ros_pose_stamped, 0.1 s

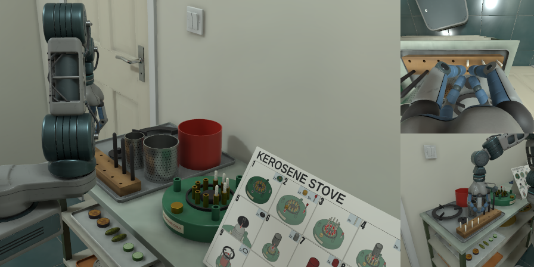R 439 162 127, 0 0 -100, 84 54 0, 16, tips 0 -17 157, 17 0 157, 0 18 157, -17 0 158. Camera -439 -1031 752, 70 59 -40, 65 -76 2
pose: {position: {x: 0.4385, y: 0.1615, z: 0.1269}, orientation: {x: 0.481, y: 0.877, z: -0.001, w: 0.001}}
gripper: {position: 0.0157}
thumb: {thumb_x: 0.0000, thumb_y: -0.0171, thumb_z: 0.1572}
index: {index_x: 0.0169, index_y: 0.0000, index_z: 0.1573}
middle: {middle_x: 0.0000, middle_y: 0.0175, middle_z: 0.1569}
ring: {ring_x: -0.0172, ring_y: 0.0000, ring_z: 0.1575}

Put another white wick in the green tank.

pose: {position: {x: 0.4386, y: 0.1616, z: 0.1143}, orientation: {x: 0.481, y: 0.876, z: -0.001, w: 0.001}}
thumb: {thumb_x: 0.0000, thumb_y: -0.0172, thumb_z: 0.1572}
index: {index_x: 0.0170, index_y: 0.0000, index_z: 0.1573}
middle: {middle_x: 0.0000, middle_y: 0.0176, middle_z: 0.1569}
ring: {ring_x: -0.0165, ring_y: 0.0000, ring_z: 0.1575}
